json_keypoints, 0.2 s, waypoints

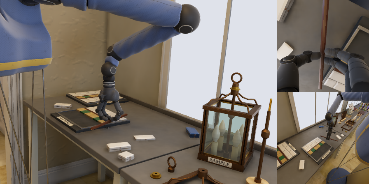R 441 -287 63, 0 -8 -100, -3 100 -8, 8, tips 0 -17 159, 15 14 160, -15 14 160. Base. Camera -726 -1179 553, 83 52 -22, 54 -84 6
{"arm": {"points": [440.1, -277.4, 182.2, 441.1, -300.9, 63.7, 440.1, -272.9, 61.4], "thumb": [0.0, -16.8, 158.7], "index": [15.2, 13.7, 160.0], "middle": [-15.2, 13.7, 160.0]}, "base": [0.0, 0.0, 0.000]}

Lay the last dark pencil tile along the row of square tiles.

{"arm": {"points": [450.9, -215.1, 182.7, 458.8, -240.6, 65.3, 452.6, -221.8, 62.5], "thumb": [0.0, -9.6, 154.4], "index": [15.2, 8.2, 157.0], "middle": [-15.2, 8.2, 157.0]}}
